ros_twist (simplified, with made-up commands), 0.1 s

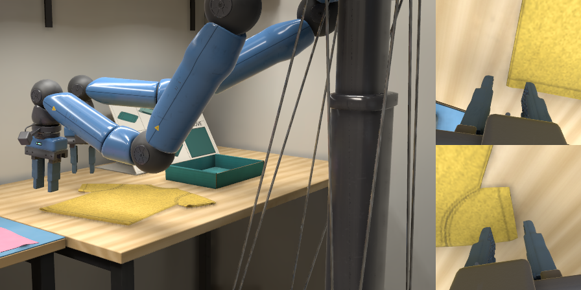R 658 55 59, 3 -1 -100, 79 61 1, 37. L 586 258 61, 7 1 -100, -100 -6 -7, 37. Base. Camera -564 1299 414, 52 -84 -17, -85 -53 0

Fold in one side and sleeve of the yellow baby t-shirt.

right_twist: {linear: {x: 0.017, y: 0.009, z: -0.062}, angular: {x: -0.01, y: 0.16, z: -0.03}}
right_gripper: {position: 0.037}
left_twist: {linear: {x: -0.001, y: 0.011, z: -0.077}, angular: {x: -0.03, y: 0.27, z: -0.02}}
left_gripper: {position: 0.037}
cmd_vel: {linear: {x: 0.000, y: 0.000}, angular: {z: 0.00}}
